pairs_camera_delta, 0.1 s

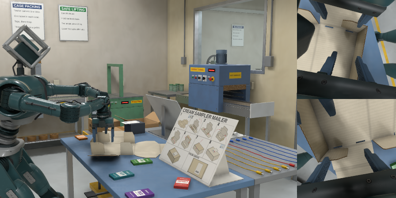R -244 222 1760, 1 99 12, 100 -1 -1, 86. L -272 188 1858, 0 97 -26, -100 1 2, 47. Base. Camera 1327, -1 -99 -13

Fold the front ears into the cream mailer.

R: position x=+0 y=+7 z=+0 rotation rx=-0.2 ry=+0.2 rz=-0.6 grip=+1 | L: position x=-36 y=+6 z=-1 rotation rx=+0.0 ry=+0.0 rz=+0.6 grip=-15 | base forward=+0 left=+0 turn_left=+0.0
